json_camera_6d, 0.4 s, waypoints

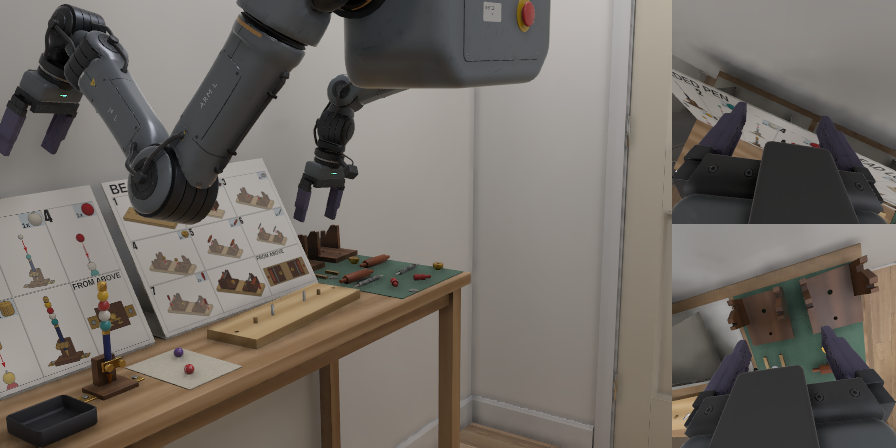R -47 -22 1837, -23 93 27, 66 -6 75, 94. L -504 -129 1301, -49 82 30, 38 -11 92, 94. Base. Camera 464, -2 -98 -20
{"right": {"position": [-0.047, -0.022, 1.837], "rotation": [-0.715, -0.350, 0.605, 0.661, -0.058, 0.748], "gripper": 0.094}, "left": {"position": [-0.504, -0.129, 1.301], "rotation": [-0.785, -0.561, 0.262, 0.383, -0.108, 0.917], "gripper": 0.094}, "base": [0.000, 0.000, 0.000]}

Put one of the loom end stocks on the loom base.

{"right": {"position": [-0.085, -0.042, 1.856], "rotation": [-0.762, -0.388, 0.518, 0.613, -0.174, 0.771], "gripper": 0.094}, "left": {"position": [-0.503, -0.129, 1.301], "rotation": [-0.785, -0.561, 0.262, 0.383, -0.108, 0.917], "gripper": 0.094}, "base": [0.000, 0.000, 0.000]}
